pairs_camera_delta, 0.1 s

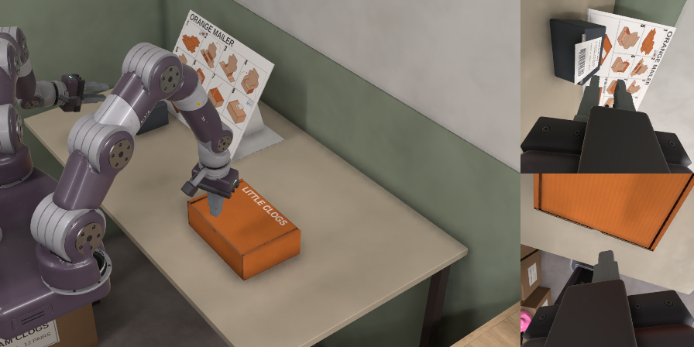R -101 81 1873, -2 73 69, 90 31 -30, 0. L -449 -231 2324, 77 -9 63, 25 -87 -43, 24. Base. Camera 1349, 0 -80 -60

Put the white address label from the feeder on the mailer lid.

R: position x=+1 y=+0 z=+1 | L: position x=+2 y=+5 z=+6 rotation rx=+1.2 ry=+0.9 rz=-1.1 | base forward=+0 left=+0 turn_left=+0.0
